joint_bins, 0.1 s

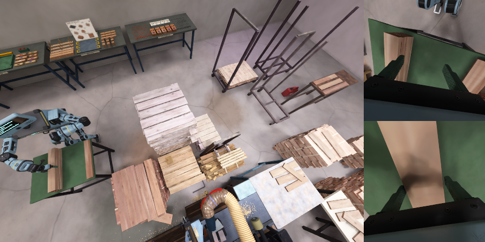R joints 130 2 -101 57 102 -86 53, 613 -4 99, -1 -1 -100, -2 100 -1, 90. L joints 120 64 -67 134 -69 83 -108, 372 183 193, 0 -40 -91, 0 91 -40, 90. Torso joints 319. Base. Camera 1272 1393 1716, -36 18 -92, 39 92 2

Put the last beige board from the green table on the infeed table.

130 128 129 128 129 126 128 208 128 128 128 128 128 128 128 208 128 128 128 128
